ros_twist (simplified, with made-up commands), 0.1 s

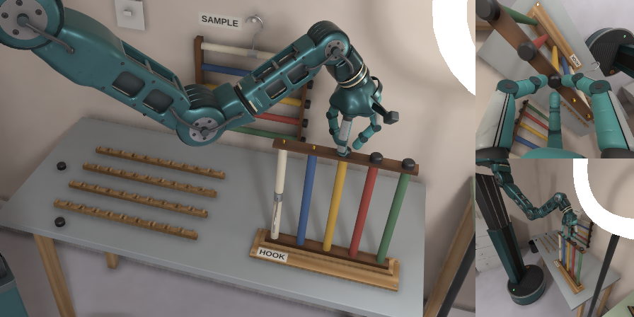R 600 -189 1077, 0 0 -100, -85 52 0, 26, tips 0 -21 153, 18 11 152, -18 10 152. Base. Camera -105 -744 1759, 46 61 -64, 80 -59 2

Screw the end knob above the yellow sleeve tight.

twist: {linear: {x: -0.002, y: 0.000, z: -0.020}, angular: {x: 0.00, y: 0.00, z: 0.00}}
gripper: {position: 0.023}
thumb: {thumb_x: 0.000, thumb_y: 0.021, thumb_z: -0.003}
index: {index_x: -0.016, index_y: -0.007, index_z: -0.002}
middle: {middle_x: 0.014, middle_y: -0.006, middle_z: 0.003}
cmd_vel: {linear: {x: 0.000, y: 0.000}, angular: {z: 0.00}}
